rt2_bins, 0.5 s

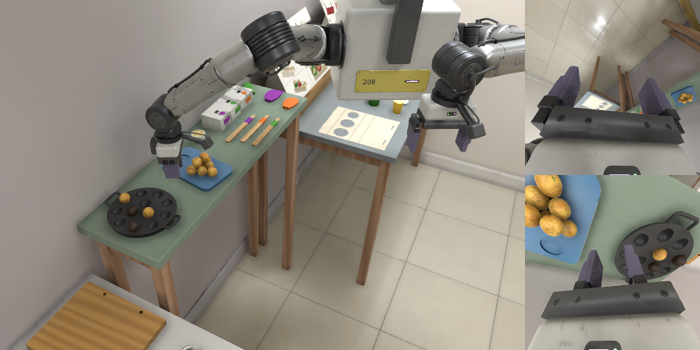R 310 -611 1024, 0 0 -100, 100 0 0, 37. L 493 -12 1230, 0 0 -100, 0 -100 0, 94. Base. Camera 1282 -386 1793, -77 1 -63, 1 100 0

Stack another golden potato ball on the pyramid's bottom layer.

0 196 95 107 129 127 53 155 128 128 128 128 128 128 0 128 128 128
